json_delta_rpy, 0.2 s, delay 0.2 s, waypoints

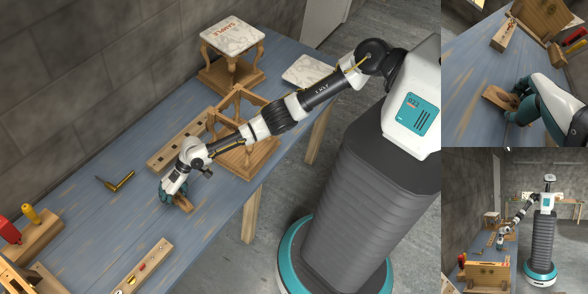R 539 -488 17, 0 0 -100, 100 2 0, 42, tips 16 15 124, 21 72 126, 3 73 125, -13 68 122, -28 89 109. Base. Camera 907 169 1268, -41 -46 -79, -75 67 0

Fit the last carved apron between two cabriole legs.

{"arm": {"position": {"x": -4.5, "y": -0.9, "z": 51.1}, "rotation": {"roll": -2.8, "pitch": 1.1, "yaw": 3.0}, "grip": 0.29, "thumb": {"thumb_x": 2.0, "thumb_y": 32.9, "thumb_z": -8.4}, "index": {"index_x": -1.2, "index_y": -19.5, "index_z": -5.0}, "middle": {"middle_x": 1.2, "middle_y": -11.0, "middle_z": -2.2}, "ring": {"ring_x": 0.2, "ring_y": -4.4, "ring_z": -1.0}, "little": {"little_x": 0.0, "little_y": -1.1, "little_z": 0.5}}, "base": {"forward": 0.1, "left": 0.2, "turn_left": 0.0}}
